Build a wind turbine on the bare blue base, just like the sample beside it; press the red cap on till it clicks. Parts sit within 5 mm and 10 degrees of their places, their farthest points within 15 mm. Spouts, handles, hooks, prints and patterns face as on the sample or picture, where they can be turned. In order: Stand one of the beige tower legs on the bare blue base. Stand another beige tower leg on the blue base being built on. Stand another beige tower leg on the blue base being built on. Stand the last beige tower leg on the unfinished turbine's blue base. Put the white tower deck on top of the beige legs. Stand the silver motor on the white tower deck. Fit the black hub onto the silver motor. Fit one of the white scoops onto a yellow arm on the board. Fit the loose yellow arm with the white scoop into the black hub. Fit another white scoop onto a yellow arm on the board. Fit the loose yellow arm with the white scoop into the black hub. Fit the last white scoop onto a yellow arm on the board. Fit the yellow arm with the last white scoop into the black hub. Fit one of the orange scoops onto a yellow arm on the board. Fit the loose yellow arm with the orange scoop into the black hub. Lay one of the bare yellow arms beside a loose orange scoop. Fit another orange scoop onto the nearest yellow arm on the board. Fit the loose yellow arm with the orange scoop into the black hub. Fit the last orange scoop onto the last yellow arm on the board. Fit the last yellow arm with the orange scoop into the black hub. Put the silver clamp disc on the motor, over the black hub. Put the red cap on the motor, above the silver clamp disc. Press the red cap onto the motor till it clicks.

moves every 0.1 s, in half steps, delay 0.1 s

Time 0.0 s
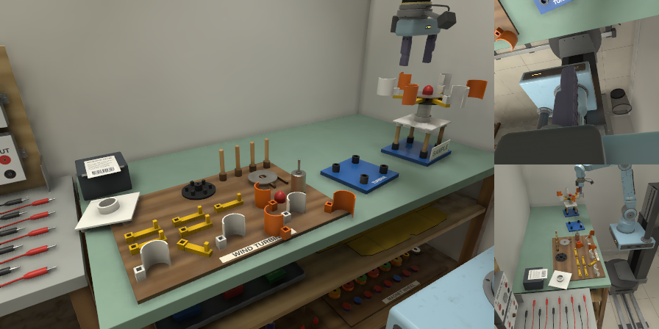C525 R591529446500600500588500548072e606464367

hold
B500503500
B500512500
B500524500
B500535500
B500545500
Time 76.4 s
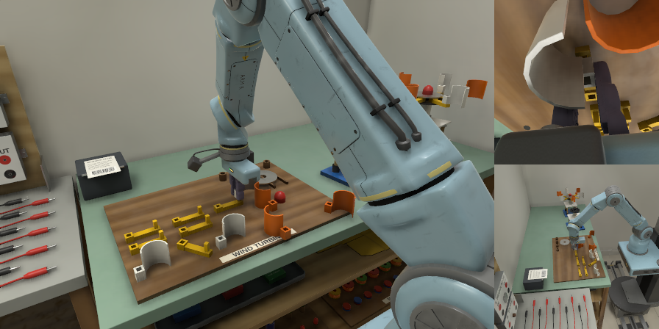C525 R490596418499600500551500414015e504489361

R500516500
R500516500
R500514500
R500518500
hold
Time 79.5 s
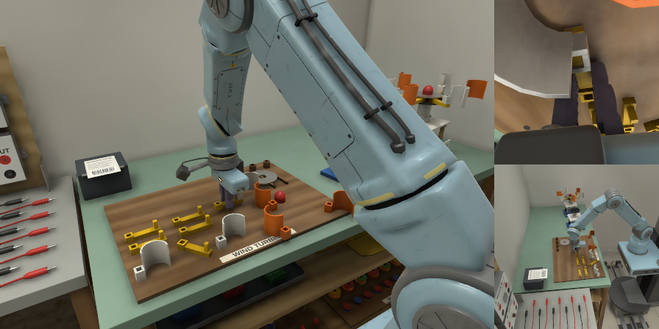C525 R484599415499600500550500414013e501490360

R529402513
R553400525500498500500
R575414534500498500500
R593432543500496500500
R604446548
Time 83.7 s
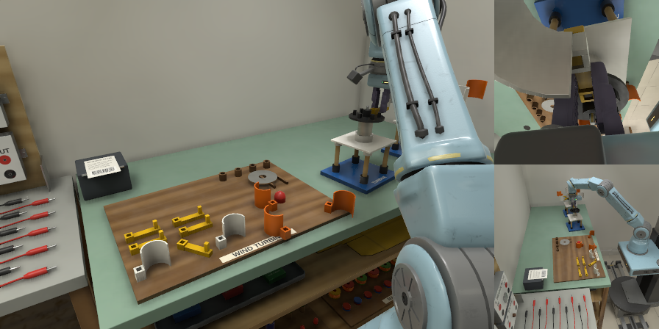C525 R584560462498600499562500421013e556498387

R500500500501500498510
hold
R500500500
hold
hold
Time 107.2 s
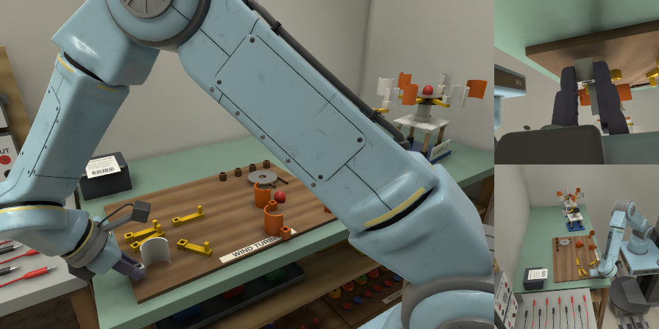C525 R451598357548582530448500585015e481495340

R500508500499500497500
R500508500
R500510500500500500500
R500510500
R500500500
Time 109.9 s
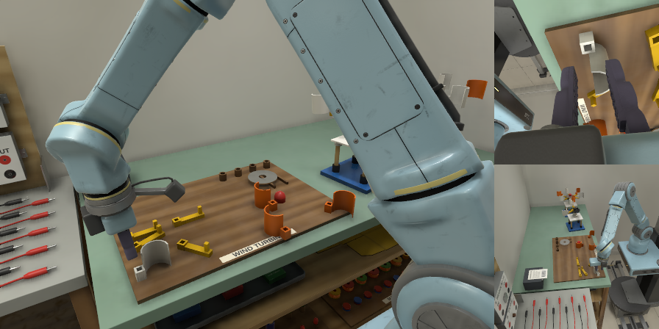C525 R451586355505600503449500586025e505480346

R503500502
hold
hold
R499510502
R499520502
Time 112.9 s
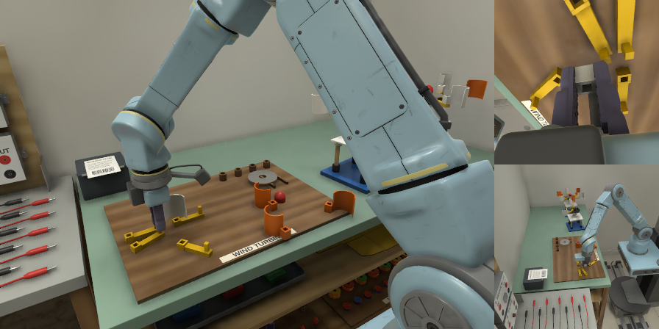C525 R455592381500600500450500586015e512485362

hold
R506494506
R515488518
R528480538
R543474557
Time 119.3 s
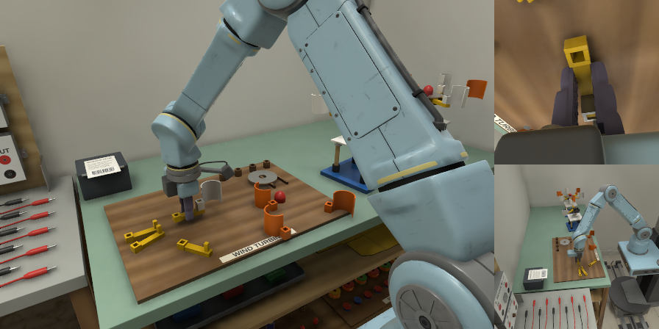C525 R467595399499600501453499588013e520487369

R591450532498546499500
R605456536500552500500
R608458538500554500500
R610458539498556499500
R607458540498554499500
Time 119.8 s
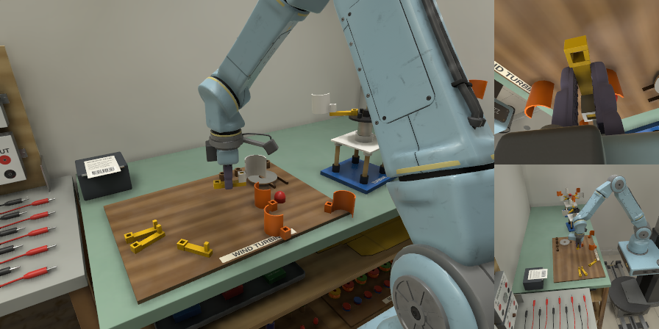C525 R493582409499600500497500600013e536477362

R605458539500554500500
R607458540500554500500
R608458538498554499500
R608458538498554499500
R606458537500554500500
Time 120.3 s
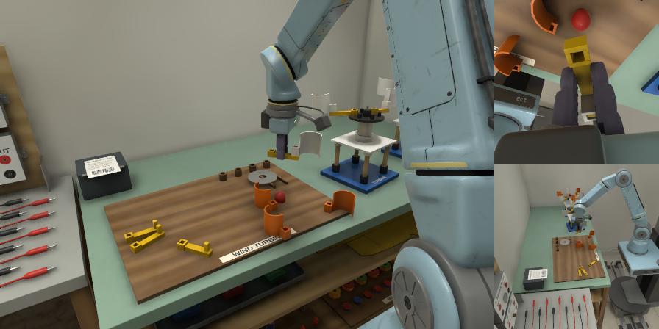C525 R520572419499600500543500590013e546473357

R607458540500556500500
R605458539498554499500
R607458540498554499500
R608460538500554500500
R608460538500554500500
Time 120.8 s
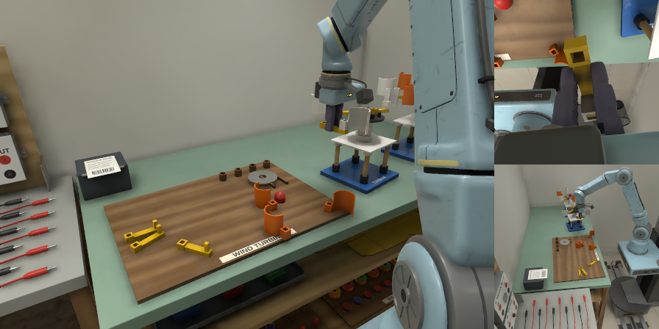C525 R549560430499600500582501557013e554473357

R600462536498552499500
R584474531498544499500
R564490523501532498500
R535512512501518498500
R513520506
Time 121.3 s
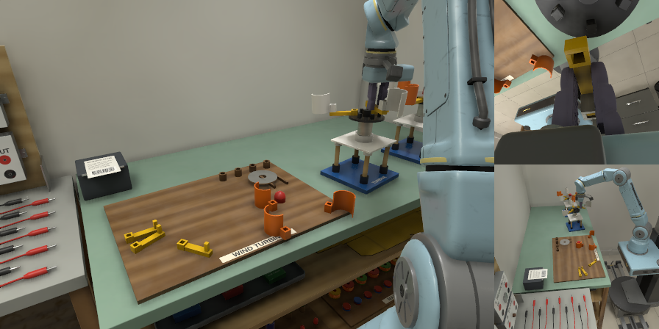C525 R574552439499600500599501515013e560477363

R503514502500502500500
hold
hold
hold
R498500499498500499500
R497504501492502498500
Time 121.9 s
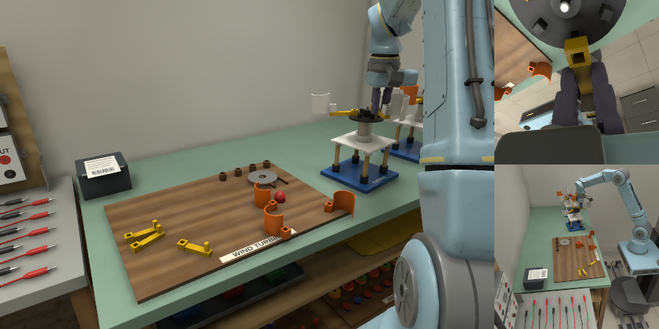C525 R575555439499600500599501513013e560477364

R496506502489502495500
R497508501
R498506499
R500506500
R499506502
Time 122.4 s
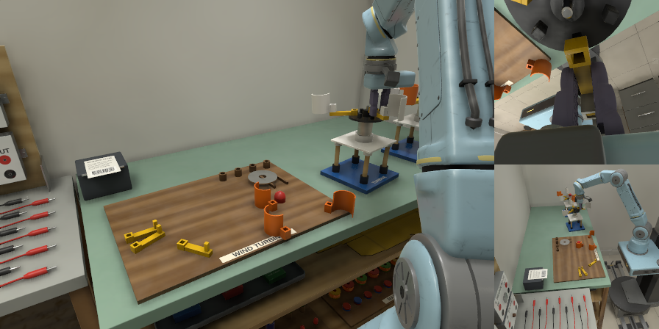C525 R575556439502600495599499512013e560479366

R500506500
R500506500
R500508500
R500510500
R500512500
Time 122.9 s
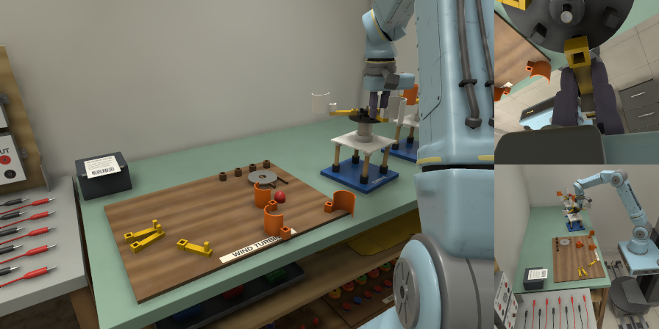C525 R575558439502600495599499512013e560480367

R500508500
R500508500
R500506500
hold
hold
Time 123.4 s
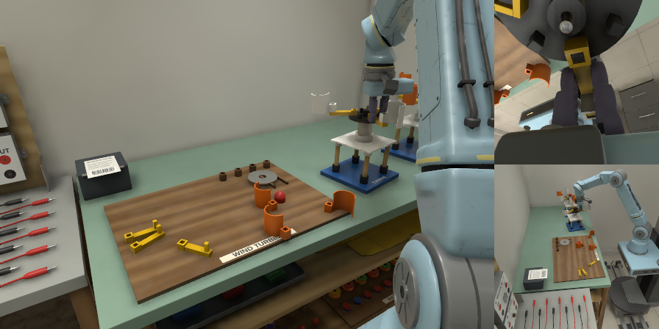C525 R575560439502600495599499512013e560480367

R500502500500500500510
hold
R500500500
hold
R500492500
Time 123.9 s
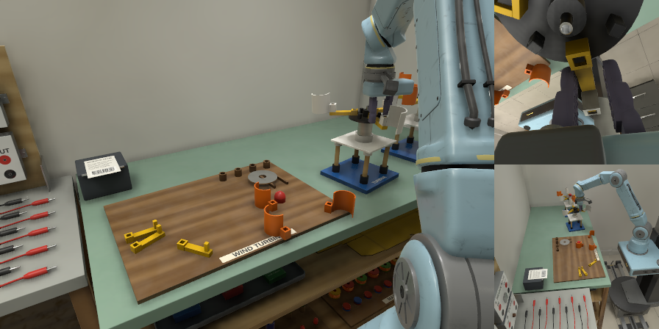C525 R575560439502600495599499512023e560480367

R497476501
R494456499500498500500
R490438496499494502500
R479442485501486503500
R460474462502470501500
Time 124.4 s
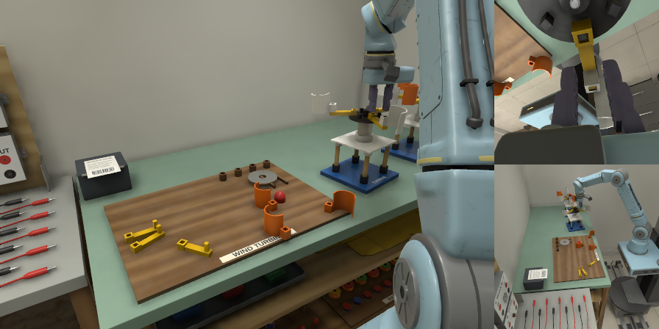C525 R573551439501600495599500514023e559478364

R441506440502456501500
R426528426502446504500
R421540419502442504500
R419550418502440504500
R427562424503446502500
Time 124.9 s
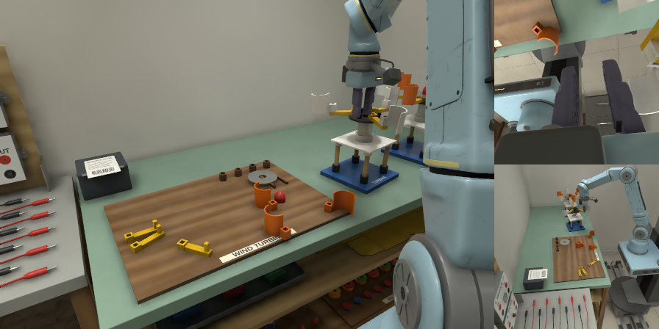C525 R557553422501600497585501553023e555469349

R438580436503454502500
R451594449502462501503
R465604465502474501500
R479592480502486501500e505520550
R492568490e506520544
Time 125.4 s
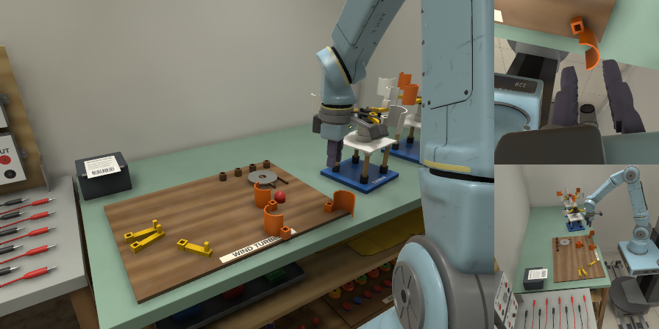C525 R542576406500600500556500583023e551469348

R499538497
R500516500500500500500
hold
hold
hold
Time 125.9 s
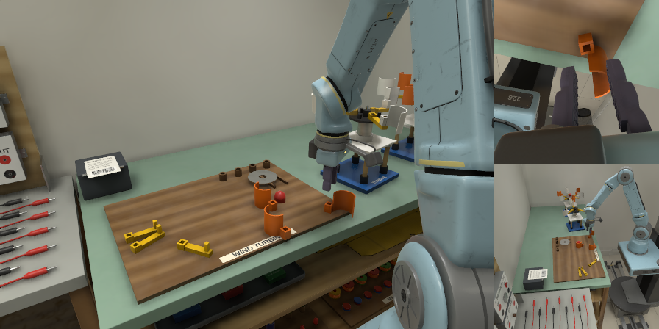C525 R541586405500600500554500584026e552472355

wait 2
R500508500
R500520500
R500534500
R500542500
R501546503
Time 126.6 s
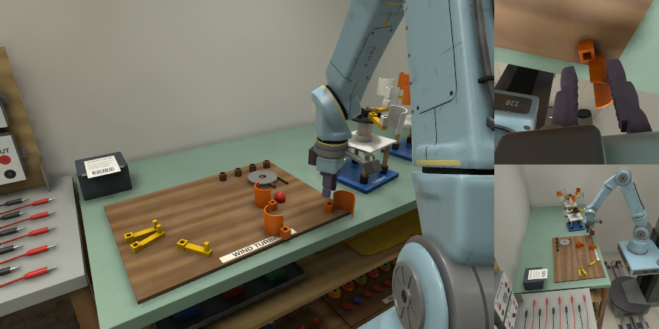C525 R541593405500600500554500584026e552475360

R501546503
R502536501
R500524500
R500510500
R500504500500500500482
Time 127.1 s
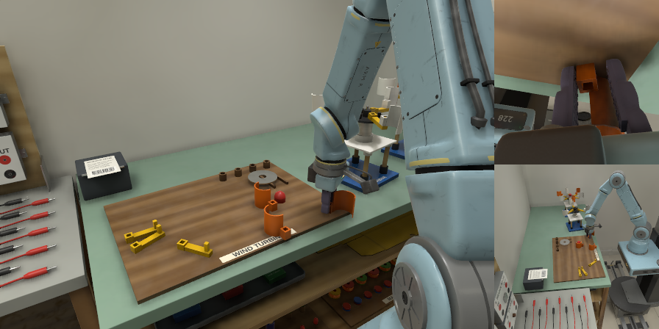C525 R541601405500600500554500584026e551479366

R500500500
hold
hold
hold
hold
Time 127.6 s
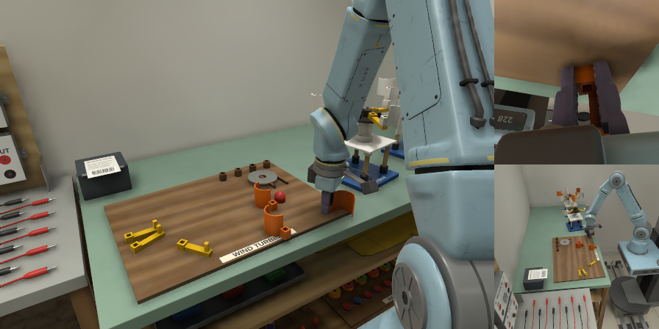C525 R541601405500600500554500584015e551479367

R500496500
R498480499
R493464496500498500500
R468454483
R438452467500496500500
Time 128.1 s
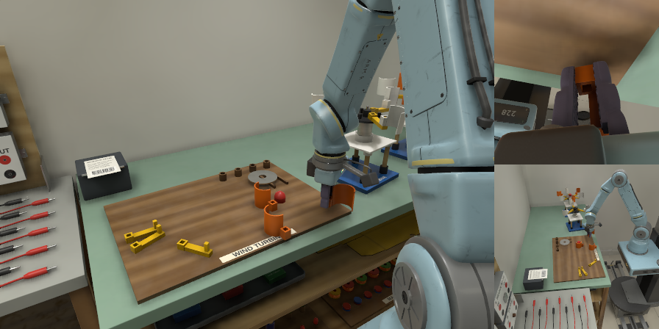C525 R538594404500600500554500584015e550475361

R408458451500494500500
R394466444500492500500
R387470443500492500500
R387470440500492500500
R388470441497492501500
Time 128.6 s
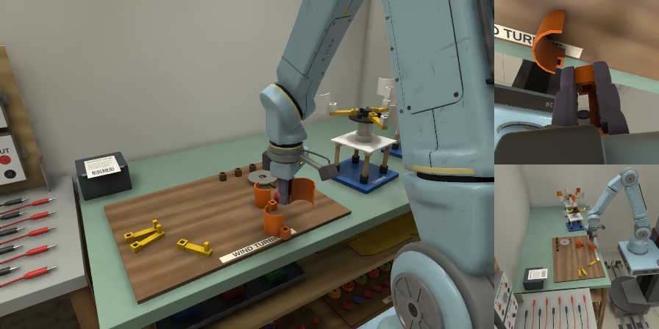C525 R513585390500600501548500588015e540470349

R388472441497492501500
R386476442500492500500
R392488443500494500500
R413524454499494502500
R437556466
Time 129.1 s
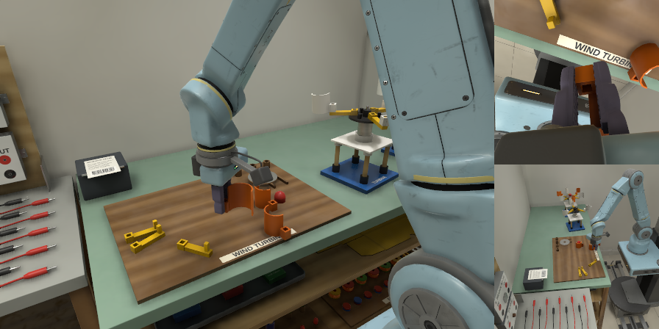C525 R483580374500600500542500591015e529469341

R466560484500498500500
R487546494
R498526499
R500508500
hold
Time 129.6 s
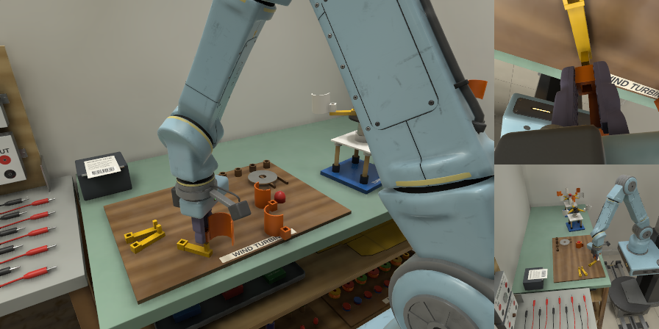C525 R477592371500600500541500591015e518474347

hold
hold
R499504502498502499500
R499506502498504499500
R499508502
R500508500
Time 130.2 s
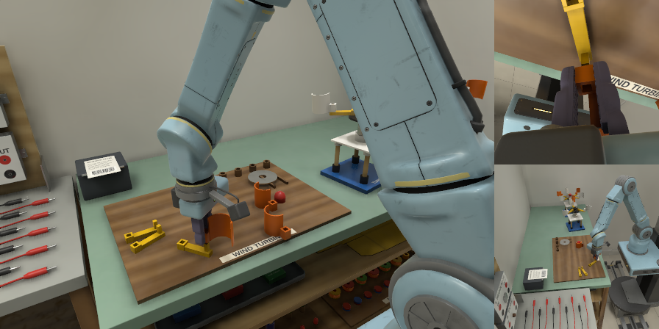C525 R476593371500600499542501591015e517475348

R500508500
R500506500
R500504500
R500506500
R500508500
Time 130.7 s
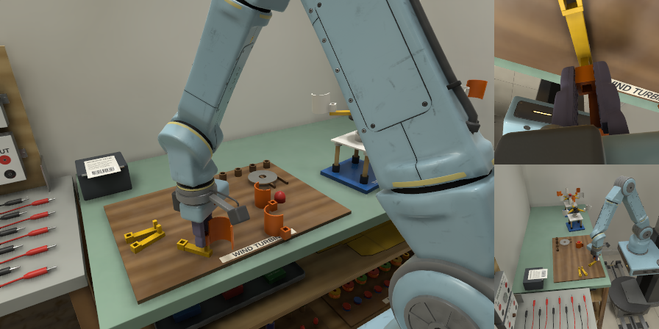C525 R476595371500600499542500591015e516476349

R500510500
R500512500
R500512500
R500514500
R500516500
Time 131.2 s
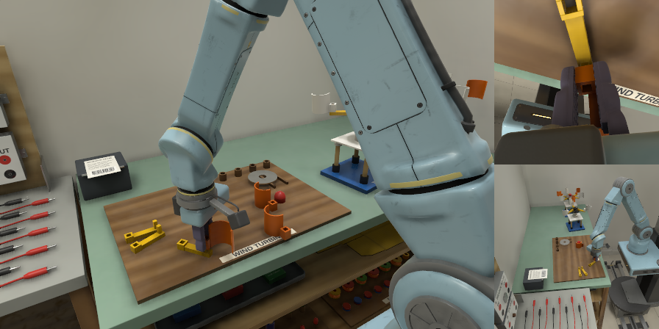C525 R476597371501600499542500591015e514477350

R500516500
R500514500
R500514500
R500516500
R500518500
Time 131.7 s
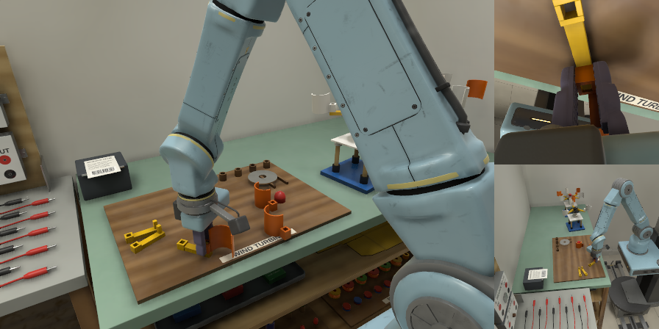C525 R476599371500600500542500591015e513478351

R499500502500500500500
R500500500
hold
hold
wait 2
R500502500497500501510
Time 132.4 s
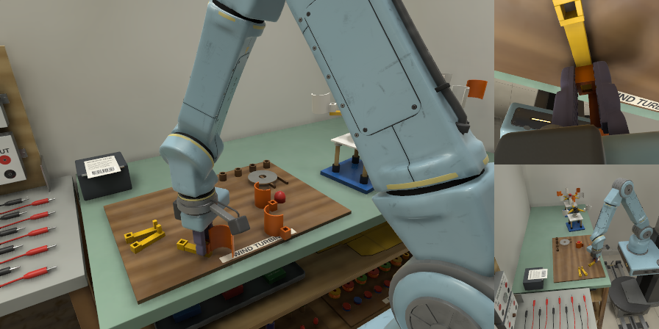C525 R476599371500600500542500591015e513478351

hold
R500500500500500500500
hold
R500500500
R494504501
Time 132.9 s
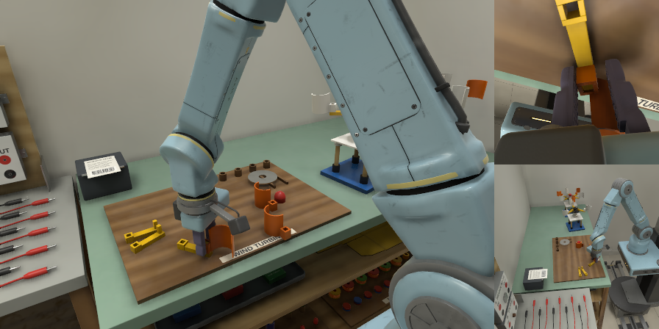C525 R476599371500600499542501591025e513478351

R486506503500498500500
R478510510500498500497
R474512512500498500500
R479510511
R487504510
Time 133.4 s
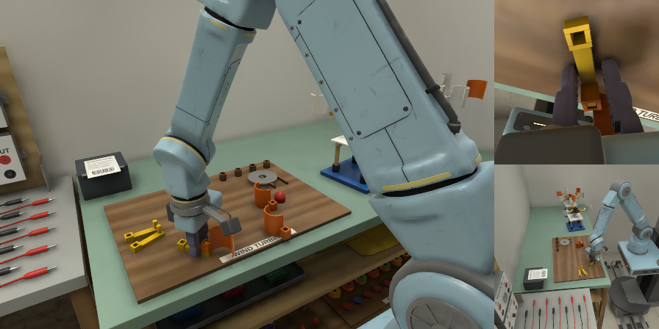C525 R471601373500600499541501591022e509481354

R494502506
R497500501500500500485
hold
R500500500
hold
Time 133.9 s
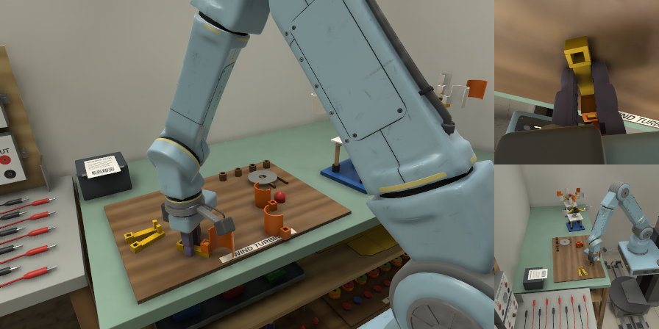C525 R470602374500600499541501591014e509482354

R502496501
R502480501
R507462507500504500500
R529450522500520500500
R554446542500536500500
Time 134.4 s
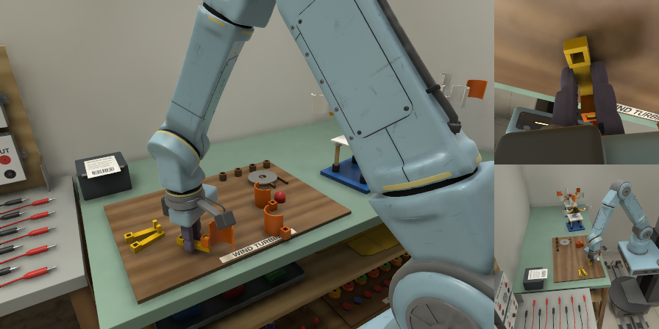C525 R471597374500600499542501591013e512479352

R578452560500548500500
R591458570500556500500
R594462572500560500500
R598462574499562497500
R596462573499562497500
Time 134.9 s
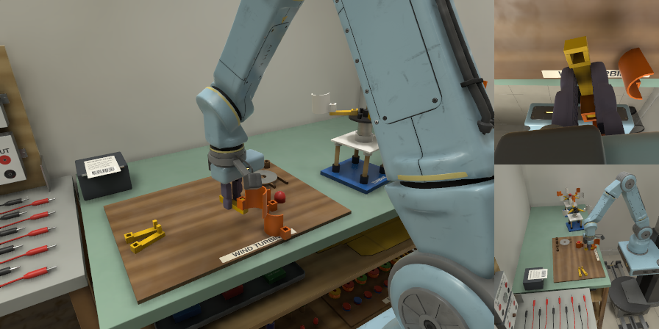C525 R491585390499600499578501562013e527472350

R593462574500560500500
R594462572500560500500
R596462573500562500500
R594464572501560498500
R596462573501560498500
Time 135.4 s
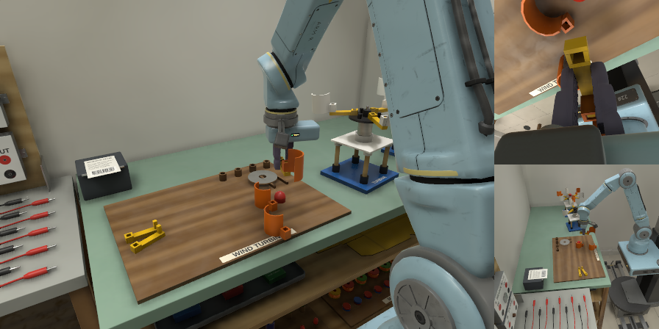C525 R518574411500600499600501508013e537471351

R594462572498560499500
R595462575500560500500
R595464575500560500500
R596462573500562500500
R591464570501558498500
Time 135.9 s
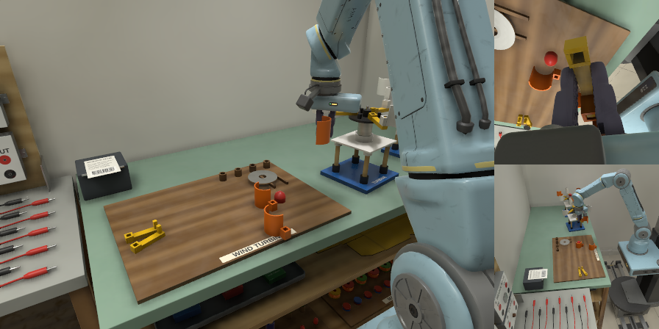C525 R544563431500600499588500452013e542475359

R583468563501552498500
R561478547500538500500
R537486527500524500500
R516492512500512500500
hold
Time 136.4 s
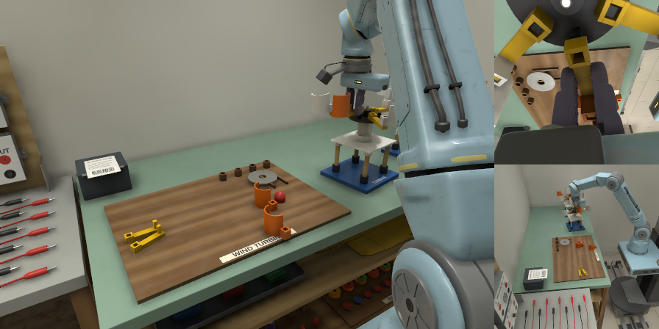C525 R563556446500600499560499420013e547481370

hold
hold
R500502500503498499500
R498504499504498500500
R497506498504498500500
R498506499
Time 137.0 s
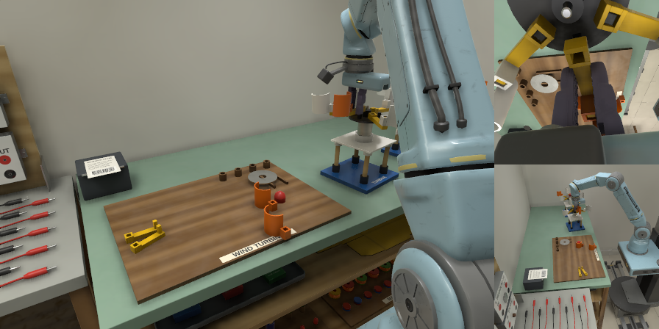C525 R563556446500600501560501420013e547481369

R500506500
R500506500
R500506500
R500504500
R500506500
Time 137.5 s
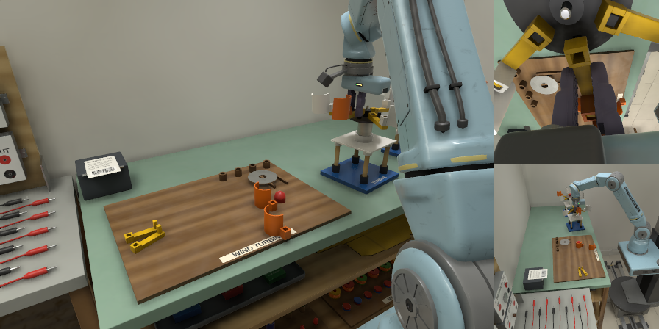C525 R563558446500600502560501420013e547481369

R500508500
R500508500
R500508500
R500508500
R500508500
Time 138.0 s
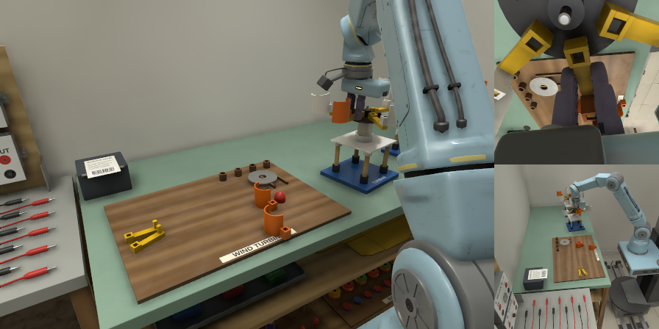C525 R563560446500600502560501420013e547482370

R500506500
hold
hold
R500502500499500502510
hold
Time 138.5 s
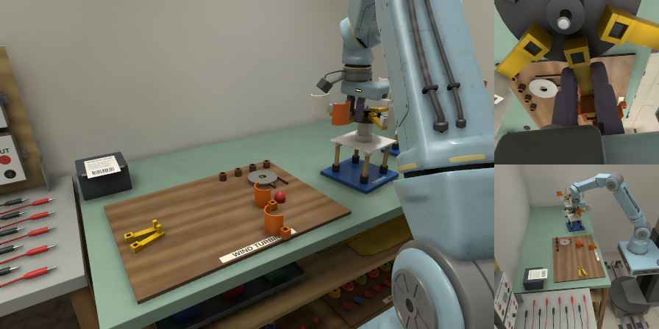C525 R563561446500600502560501420013e546482370

hold
hold
R500496500
R499480502
R498456503
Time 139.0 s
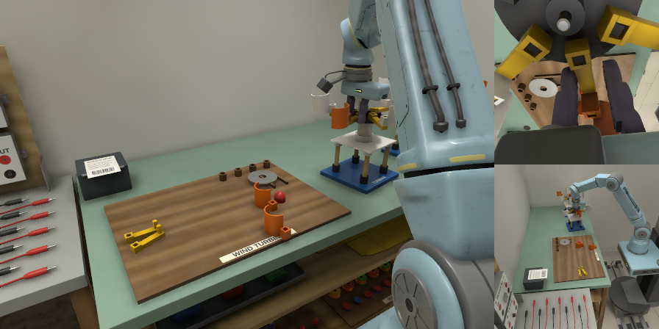C525 R563560446499600501560501420023e547481370

R499422502
R497398498
R484396488500498500500
R464416478
R435462465500496500500
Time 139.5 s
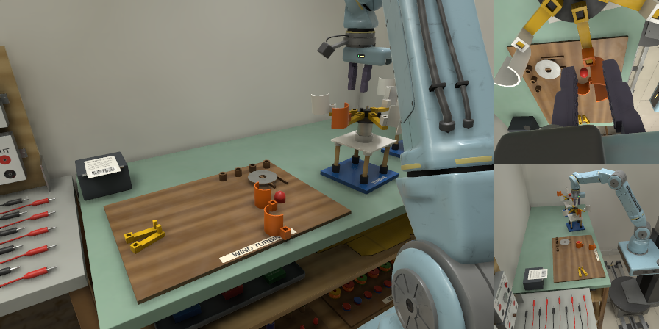C525 R560537445499600502561502421023e546477363

R412506453500496500500
R399536447498496499500
R398550444498494499500
R395558445500494500500
R398556444500494500500
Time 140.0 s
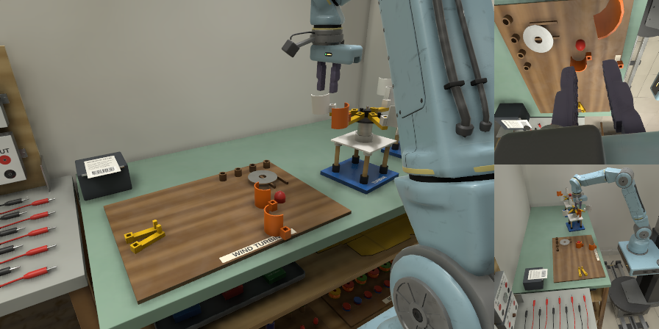C525 R538541433500600501564501423023e539471353

R398554444
R395554445500496500500
R395556445500494500500
R397556446500494500500
R400554445500494500500
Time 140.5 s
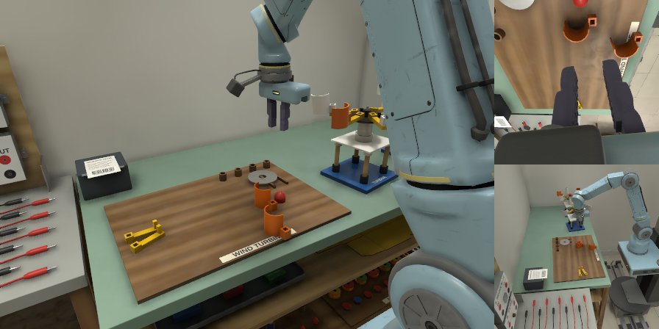C525 R510556417500600501567501426023e530470346

R398554444499494502500
R396556443497494501500
R397556446498494499500
R398556444500494500500
R395556442
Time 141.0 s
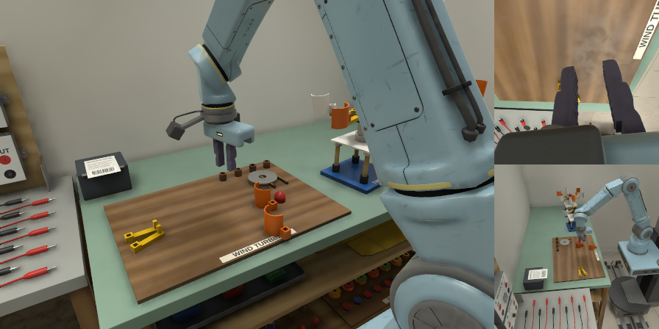C525 R479573400500600501572500430023e514475345

R395556445500496500500e439530505
R399554447500494500500e437534503
R401554447499494502500
R411548450499494502500
R435536465
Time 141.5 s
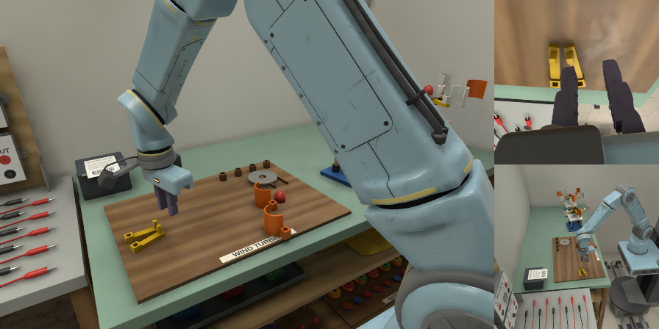C525 R451588385500600500575500434023e496485344

R459522479
R480510490
hold
hold
hold
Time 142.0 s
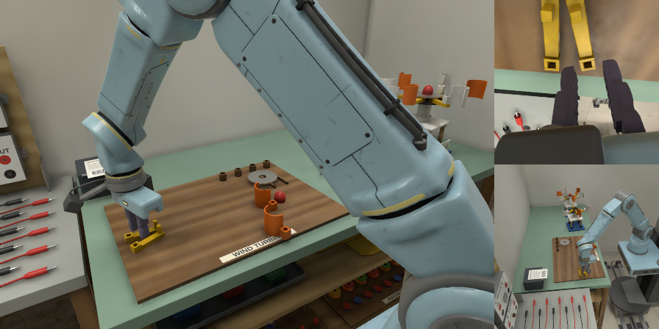C525 R444593381500600500575500434023e492487343

hold
R503506502
R507516507
R510530511501498498500
R508538510
R507532504
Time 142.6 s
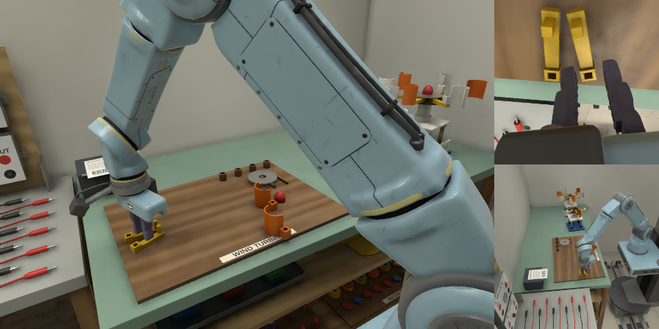C525 R445597383501600501576500435023e490490346

R504522500
R503510499
R500504500500500500484
hold
hold
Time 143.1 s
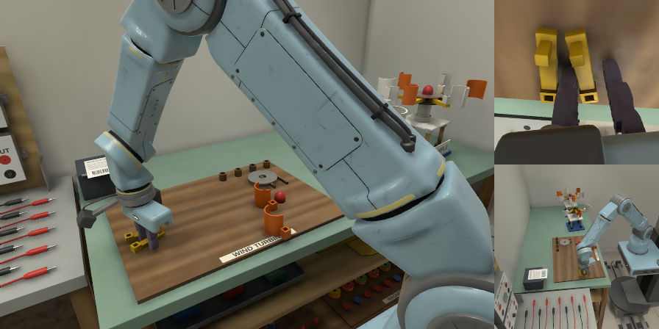C525 R446601383501600501576500435020e489491347

hold
hold
hold
R500496500
R503482499
